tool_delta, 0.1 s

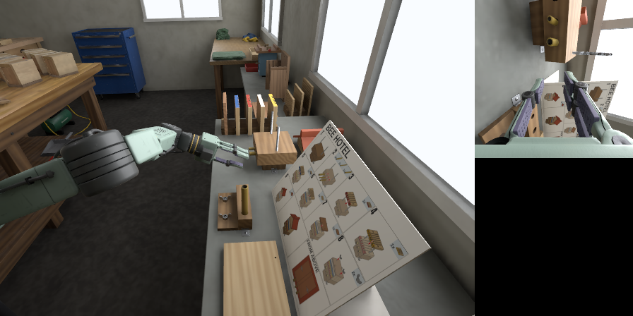R 1 468 685, 92 40 3, 40 -92 2, 36. Base. Camera 568, -1 56 83, 100 2 0

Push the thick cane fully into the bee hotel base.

R445523493539500501500 B500500500
